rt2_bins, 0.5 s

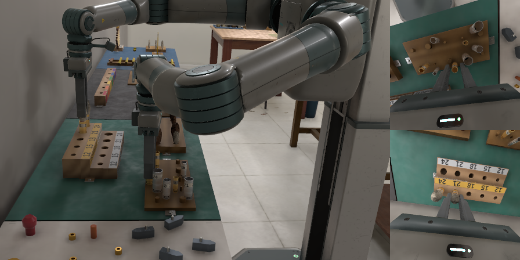R 701 -55 122, 0 0 -100, -1 100 0, 24. L 498 183 48, 0 0 -100, 8 100 0, 34. Base. Camera 489 1169 522, -10 -93 -34, -100 8 5

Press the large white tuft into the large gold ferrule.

0 127 128 119 128 128 128 254 128 128 127 128 128 128 188 128 128 128
